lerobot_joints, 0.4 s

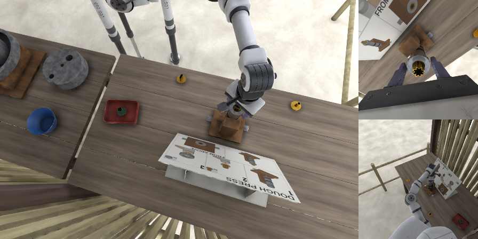R joints -76 106 91 75 74 93 -126, 717 365 206, 0 -1 -100, -80 -60 1, 63. Torso joints 601. Base. Camera 939 178 901, -29 -3 -96, 11 99 -6
{"j1.pos": -75.9, "j2.pos": 105.9, "j3.pos": 90.9, "j4.pos": 74.7, "j5.pos": 73.8, "j6.pos": 93.3, "j7.pos": -126.0, "grip.pos": 57, "t1.pos": 600.9, "forward.pos": 0.0, "left.pos": 0.0, "turn_left.pos": 0.0}

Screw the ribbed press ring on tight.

{"j1.pos": -75.8, "j2.pos": 105.9, "j3.pos": 91.0, "j4.pos": 74.4, "j5.pos": 73.7, "j6.pos": 93.5, "j7.pos": -125.9, "grip.pos": 39, "t1.pos": 600.9, "forward.pos": 0.0, "left.pos": 0.2, "turn_left.pos": 0.0}
